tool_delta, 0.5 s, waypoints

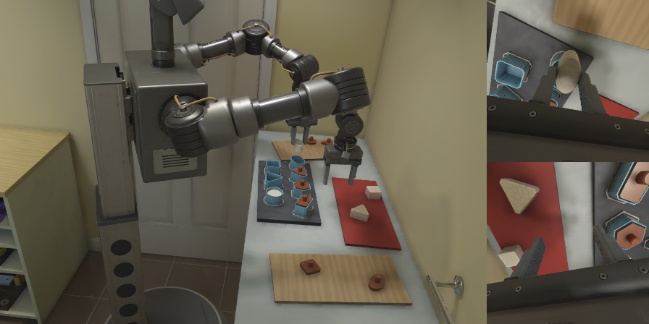R 343 683 1144, 0 100 0, -100 0 -4, 73. L 244 671 1405, 0 100 0, 98 0 18, 34. Base. Camera 1647, 2 48 88, 100 -5 0

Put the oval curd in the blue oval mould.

R563440527500500498500 L471495505500499477499
